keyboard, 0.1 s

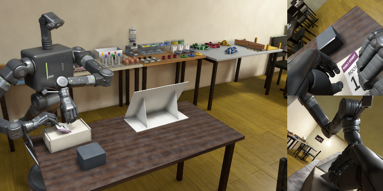R -499 764 1338, 63 57 53, 44 -82 37, 0, tips 15 40 123, 22 52 125, 4 51 125, -12 47 121, -28 49 109. L -420 750 1330, 1 100 -1, -57 1 82, 17, tips 15 -31 125, 21 -63 125, 4 -63 125, -12 -63 122, -28 -65 110. Base. Camera 885, 1 40 92, 100 -3 0

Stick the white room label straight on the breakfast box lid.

R> a1 f6
